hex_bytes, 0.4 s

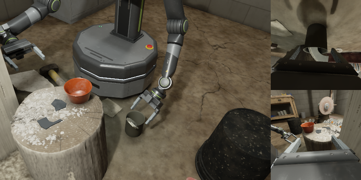R -379 606 788, 74 17 -65, -66 0 -75, 110. L 122 879 782, -54 72 -43, 62 0 -78, 110. Camera 989, 7 67 74, 99 -11 0

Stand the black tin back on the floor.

8008007FF80080080000A7137FE4C180080080000D
